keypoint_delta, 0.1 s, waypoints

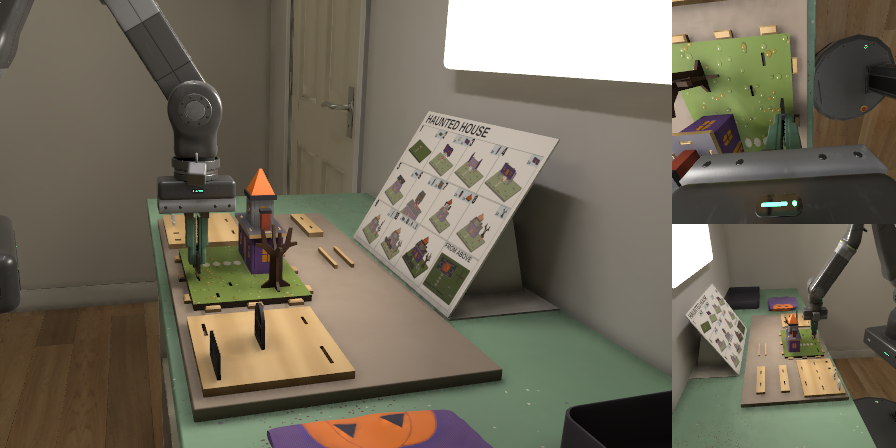R -201 305 912, 0 100 0, -95 0 -31, 3. Base. Camera 366, 1 26 97, 100 -4 0

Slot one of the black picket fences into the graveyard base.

R501508499495500499504500502 B500500500
